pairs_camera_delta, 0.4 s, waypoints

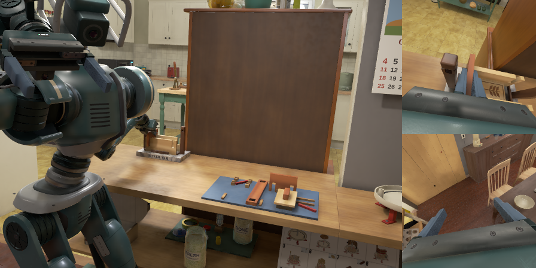R -199 -73 517, 61 65 -46, -69 15 -71, 110. L -255 -6 1813, 24 42 87, 94 11 -31, 11. Base. Camera 1324, 5 -97 -22

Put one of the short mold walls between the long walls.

R: position x=+0 y=+0 z=+0 | L: position x=-1 y=+6 z=+2 rotation rx=-0.4 ry=+0.4 rz=+0.5 grip=-11 | base forward=+0 left=+0 turn_left=+0.0
